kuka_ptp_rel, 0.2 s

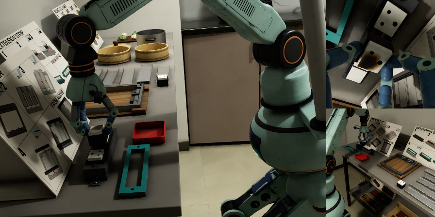R joints -31 32 71 -6 67 32, 497 294 93, 0 0 -100, 100 0 0, 30, tips 0 -36 146, 6 15 141, -7 15 141. Torso joints 204. Base. Camera 272 1210 510, 4 -93 -38, -100 -1 -9

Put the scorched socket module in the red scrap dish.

PTP_REL {A1 -0.01, A2 -4.94, A3 2.96, A4 -0.48, A5 1.58, A6 -0.02}
GRIP(14.9)
